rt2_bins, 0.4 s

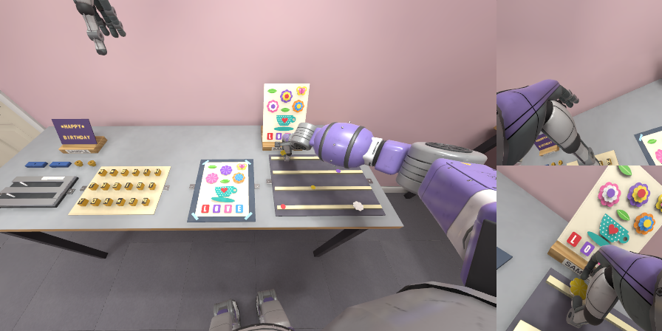R 545 -272 50, 0 0 -100, 98 -19 0, 19, tips 17 22 107, 17 70 108, 6 43 67, -10 41 59. L 552 182 492, 0 0 -100, -100 0 0, 96, tips 15 12 123, 21 -106 124, 4 -106 125, -13 -107 122. Base. Head -11 52. Camera 86 -15 596, 61 -12 -78, -20 -98 0

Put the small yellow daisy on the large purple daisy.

0 127 195 133 128 128 128 214 128 128 128 128 128 128 128 128 128 128 128 128 128 128 128 128 128 128 0 128 128 128 128 128 128 128 128 128 128 128 128 128 128 128 128 128
